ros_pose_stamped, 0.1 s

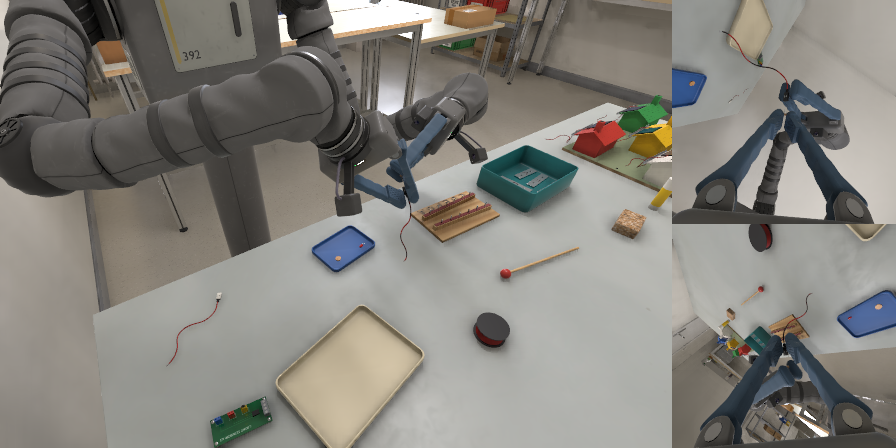R 590 113 1000, 8 65 -76, -53 -61 -58, 5. L 545 138 1014, 29 -94 -17, 40 -4 91, 3. Camera 897 -220 1327, -63 41 -66, 55 83 -1
right_pose: {position: {x: 0.5903, y: 0.1125, z: 1.0000}, orientation: {x: -0.896, y: 0.273, z: 0.061, w: 0.345}}
right_gripper: {position: 0.0053}
left_pose: {position: {x: 0.5447, y: 0.1384, z: 1.0143}, orientation: {x: 0.722, y: 0.254, z: -0.027, w: 0.642}}
left_gripper: {position: 0.0032}

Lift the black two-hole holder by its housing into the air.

right_pose: {position: {x: 0.5883, y: 0.1118, z: 0.9994}, orientation: {x: -0.862, y: 0.280, z: 0.035, w: 0.422}}
right_gripper: {position: 0.0002}
left_pose: {position: {x: 0.5448, y: 0.1381, z: 1.0146}, orientation: {x: 0.723, y: 0.255, z: -0.027, w: 0.642}}
left_gripper: {position: 0.0000}
